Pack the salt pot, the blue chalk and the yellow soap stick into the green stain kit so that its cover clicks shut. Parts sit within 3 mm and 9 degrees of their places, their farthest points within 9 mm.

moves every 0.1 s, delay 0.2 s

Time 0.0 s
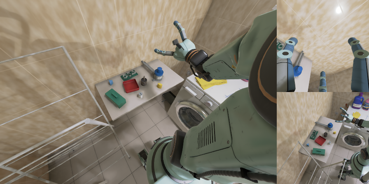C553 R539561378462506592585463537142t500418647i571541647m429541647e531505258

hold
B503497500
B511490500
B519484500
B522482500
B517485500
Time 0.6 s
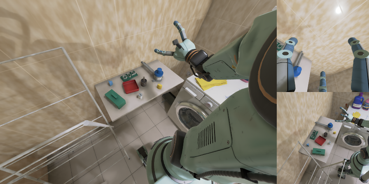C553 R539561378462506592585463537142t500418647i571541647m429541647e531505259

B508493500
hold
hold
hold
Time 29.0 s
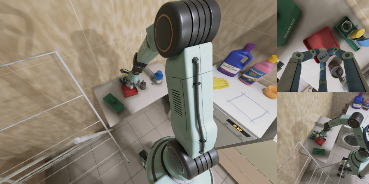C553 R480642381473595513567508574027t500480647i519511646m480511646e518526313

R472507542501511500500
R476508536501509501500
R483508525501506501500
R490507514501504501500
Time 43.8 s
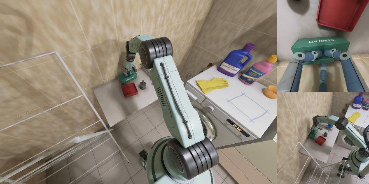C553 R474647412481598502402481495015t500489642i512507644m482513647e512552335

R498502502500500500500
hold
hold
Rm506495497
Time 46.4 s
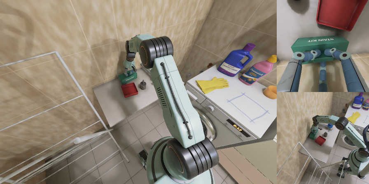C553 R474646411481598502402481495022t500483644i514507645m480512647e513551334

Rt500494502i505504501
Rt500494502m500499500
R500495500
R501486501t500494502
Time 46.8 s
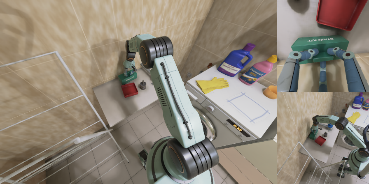C553 R474645411481598502402481495032t500478645i521511646m478513646e513551334

R503474496502500501500t500498501
R506465487505500502500t500497500i504503500m497502500
R511467474509500504500t500490500i511507500m490506500
R516477464511500506500
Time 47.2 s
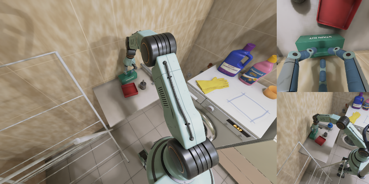C553 R475635409480598506402480494036t500473647i522512646m478513647e515542329

R515486466510500505500
R511493477507500502500
R506498489503500501500
hold
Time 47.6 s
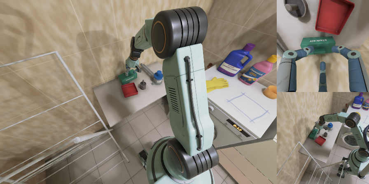C553 R481628397473594521404475491057t500463647i532518646m468518647e521524313

R500501500
hold
hold
hold
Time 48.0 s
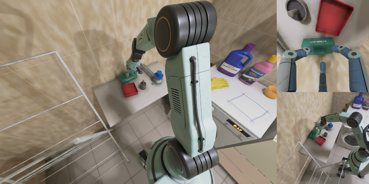C553 R481628395473594521404474491058t500463647i532518646m468518647e521524312

hold
hold
hold
hold
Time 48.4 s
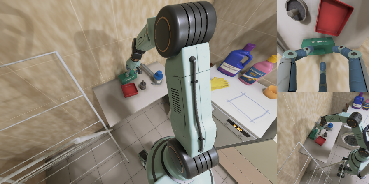C553 R481628395473594521404474491058t500463647i532518646m468518647e521524312

hold
hold
hold
hold
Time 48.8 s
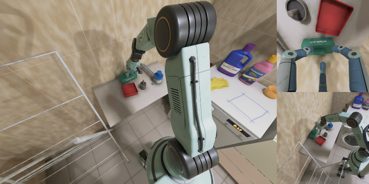C553 R481628396473594521404474491058t500463647i532518646m468518647e521524312

done
